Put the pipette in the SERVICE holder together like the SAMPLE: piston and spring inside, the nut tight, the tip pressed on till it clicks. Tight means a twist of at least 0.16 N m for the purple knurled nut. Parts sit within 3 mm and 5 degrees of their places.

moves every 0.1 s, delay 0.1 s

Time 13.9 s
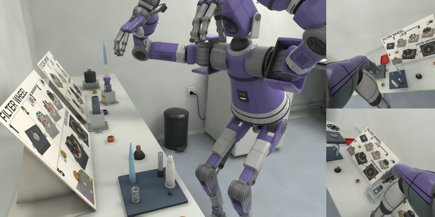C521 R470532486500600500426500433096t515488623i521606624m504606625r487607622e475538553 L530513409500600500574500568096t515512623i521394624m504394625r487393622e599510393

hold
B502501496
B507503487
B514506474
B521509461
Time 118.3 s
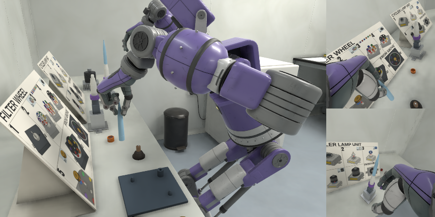C521 R461537544483595472414500551044t515517625i524576625m506576625r490540566e526534597 L468560402503598519599500484001t515466624i517445625m506456564r490458556e547537345

L476476546t502485495i502514494m500500499
L476476547e428496523
L477477546500499500500
L477476546t502490497i502509497
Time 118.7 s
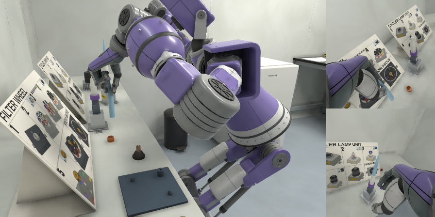C521 R461537544483595472414500551044t515517625i524576625m506576625r490540566e526534597 L458550421503598519599500486001t515466624i516445625m506455563r490457556e516539351

L478476545500499501500t501492498i501508498
L478476545500499501500t502494498i501506498
L477476546i501507497m500500501
L477477546501499500500i501506498
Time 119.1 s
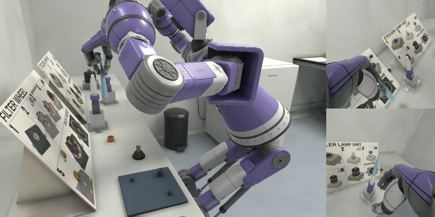C521 R461537544483595472414500551044t515517625i524576625m506576625r490540566e526534597 L449540440502598519599500488001t515466624i516444626m506455563r490457556e493532367

L477477544501498501500t501492498i501507498
L478477544500498501500t501490497i502509497e477475544
L478479544t501489497i502511496m500500499e482477542
L479484541500499501500t501488496i502513495e486482539
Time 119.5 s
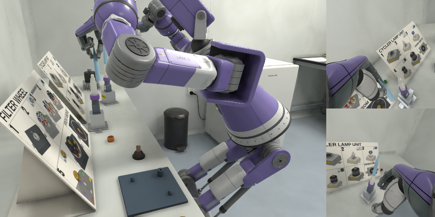C521 R461537544483595472414500551044t515517625i524576625m506576625r490540566e526534597 L439530459502598519599500490001t516466624i516444626m506455564r490457556e480523385

L485496528t501487496i502514495
L492505515t502486495i503515494
L496507506
Lt502491497i501510496
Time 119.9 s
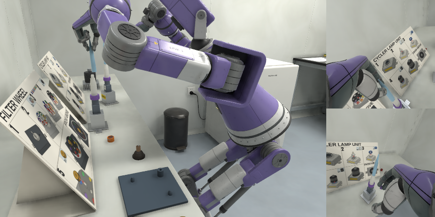C521 R461537545483595472414500551044t515517625i524576625m506576625r490540566e526534597 L432527472502598518600500491001t515466624i517445625m506455563r490457556e476519398

L500500500t501495499i499506498
hold
L500500499m500500501
L499501498500500503500i501506498r500500501
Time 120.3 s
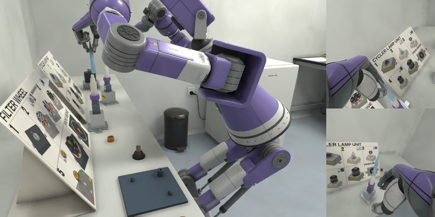C521 R461537545483595472414500551044t515517625i524576625m506576625r490540566e526534597 L432528472501598519600501491002t515466624i516444626m507455563r490457556e475519398

L498502497499500505500
hold
L499501499
hold
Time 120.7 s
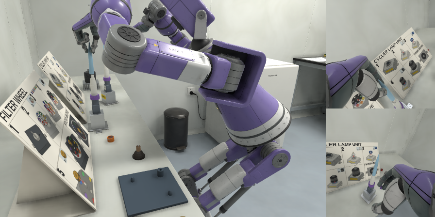C521 R461537544483595472414500551044t515517625i524576625m506576625r490540566e526534597 L431529471497598518599505491002t515466624i517444626m507455564r490457557e476520397

hold
hold
L500501500501500499500
L499502500501500498500
L499503500
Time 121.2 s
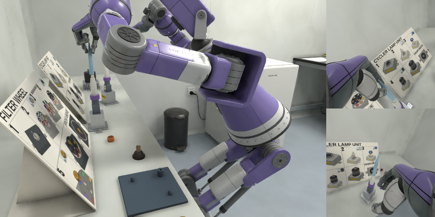C521 R461537545483595472414500551044t515517625i524576625m506576625r490540566e526534597 L431529471498598519599504491002t515466624i517444626m507455564r490457557e476520396

hold
L500502500
L500503500
L500503500
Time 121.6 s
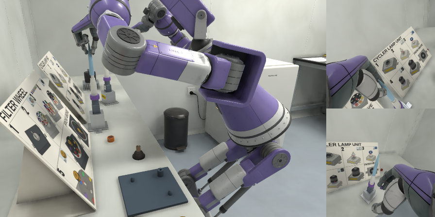C521 R461537544483595472414500551044t515517625i524576625m506576625r490540566e526534597 L431530471499598519600503491002t515466624i517444626m507455564r490457557e475521396

L500502500
Lt502493498
hold
hold
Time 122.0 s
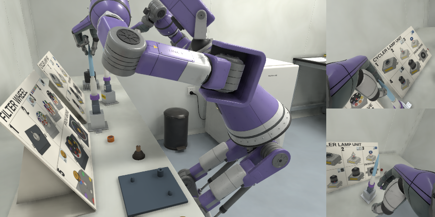C521 R461537544483595472414500551044t515517625i524576625m506576625r490540566e526534597 L431531471499598519600503491001t516466624i517444626m507455564r490457557e475521396

L500503500
L500506500t501493498i501507497r500500499
L500508500t501492498i501508497
L499508500t501490497i501510496m500500499
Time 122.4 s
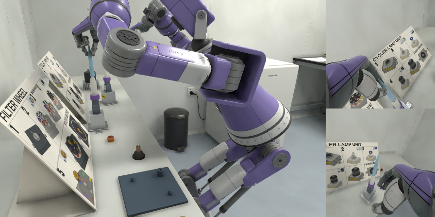C521 R461537544483595472414500551044t515517625i524576625m506576625r490540566e526534597 L431532471498598519600503491001t516466624i517444625m507455564r490457557e475522396

L499507500t501488497i501512496
L500507500t501486496i502513495
L500507500t502485495i503515494
L500508500t501484494i503517493
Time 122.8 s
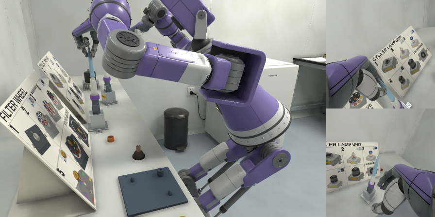C521 R461537544483595472414500551044t515517625i524576625m506576625r490540566e526534597 L431532471498598519599504491000t516465624i516444625m507455563r490457556e475523396

hold
L499508500
L499509501
hold
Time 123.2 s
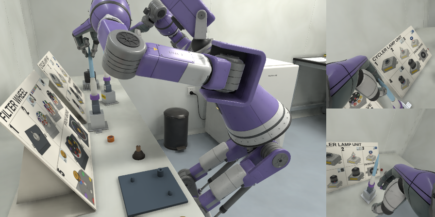C521 R461537544483595472414500551044t515517625i524576625m506576625r490540566e526534597 L431533471498598519599504491000t516465623i516445625m507455563r490457556e475523395

hold
L500506500
L500507500
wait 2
L499503500t500492498i501509497
L499505500t500501500i500501500
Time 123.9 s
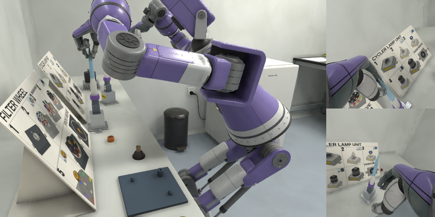C521 R461537544483595472414500551044t515517625i524576625m506576625r490540566e526534597 L431534471498598519599504491000t516465623i516445625m507455563r490457556e475523395

Li500499500
L500503500t500501500i500498500
L500492500t500501500i500498500
L501479500t500502500i499497500
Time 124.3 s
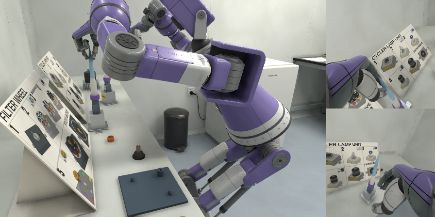C521 R461537544483595472414500551044t515517625i524576625m506576625r490540566e526534597 L431535471499598519600503491003t516467624i516443625m507455563r490457556e475524395

L502465498t500509500i499490500m500501504r500501504
L504456494t500514500i499485500r500501505
L512463481t500514501i500485500m500502505r500501505
L520473465t500508501m500500506r500501505
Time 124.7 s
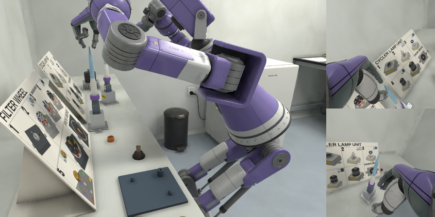C521 R461537545483595472414500551044t515517625i524576625m506576625r490540566e526534597 L432522470499598519600503491016t516475624i515433625m507456566r490458560e476517398

L526482455t499503500m500500506r500501504e522490462
L528486454i500498500m500499505r500501503e527490458
L527488455e526495462
L524490460500500499500e522501469
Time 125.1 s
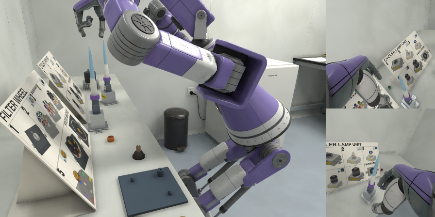C521 R461537544483595472414500551044t515517625i524576625m506576625r490540566e526534597 L442513454498598519600504491028t515483624i515424625m507457573r490460565e484512385

L518493469
L512495479
L506498490
L502499497
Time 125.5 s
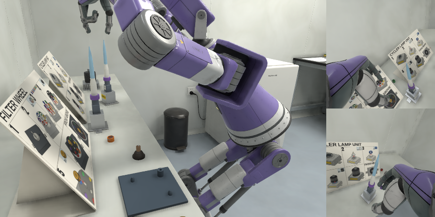C521 R461537544483595472414500551044t515517625i524576625m506576625r490540566e526534597 L450509440498598519600503491028t515483624i515423625m507456574r490460566e492513374

hold
hold
hold
hold
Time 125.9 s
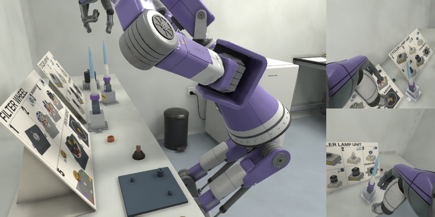C521 R461537545483595472414500551044t515517625i524576625m506576625r490540566e526534597 L450509439499598519600503491028t515483624i515423625m507456574r490460566e492513374

hold
hold
hold
hold
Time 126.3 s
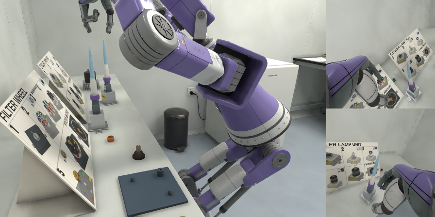C521 R461537544483595472414500551044t515517625i524576625m506576625r490540566e526534597 L450509439499598519600503491028t515483624i515423625m507456574r490460566e492513374

hold
hold
hold
hold
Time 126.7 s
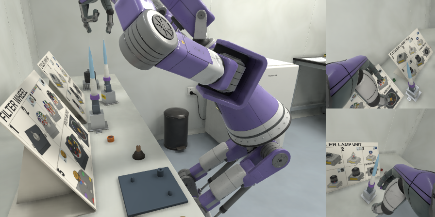C521 R461537544483595472414500551044t515517625i524576625m506576625r490540566e526534597 L450509439499598519600503491028t515483624i515423625m507456574r490460566e492513374

done
